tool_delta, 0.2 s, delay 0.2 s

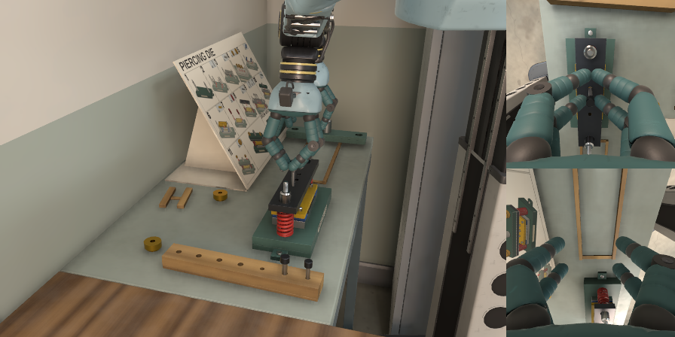R 120 337 1033, 0 100 0, 96 0 -29, 57, tips 18 -37 131, 19 36 131, -19 36 130, -19 -37 131. L 62 316 744, -6 98 -20, -96 0 29, 0, tips 19 8 129, 19 -7 129, -19 -12 130, -19 12 130. Base. Camera 1273, 0 40 92, 100 1 0

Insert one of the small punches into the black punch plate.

R500500499500500500501t500500500i500500500m500500500r500500500 L498500508t500499500i500501499m500506498r500494498 B500500500
